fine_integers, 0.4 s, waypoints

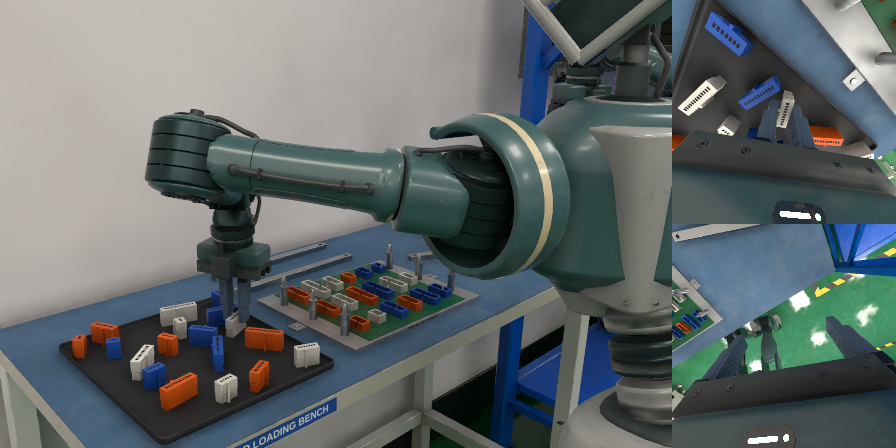R 362 -357 272, -1 0 -100, -12 -99 0, 110. L 464 333 38, 1 -1 -100, -80 -60 0, 18. Base. Camera -439 720 483, 81 -52 -29, -54 -84 1
36248,-35661,27164,31330,-1963,-80,11000,46429,33346,3756,28102,-14005,131,1774,0,0,0

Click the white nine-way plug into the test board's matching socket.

36252,-35663,27156,31330,-1965,-82,11000,46460,33364,4558,28096,-14021,128,0,-1,-3,0
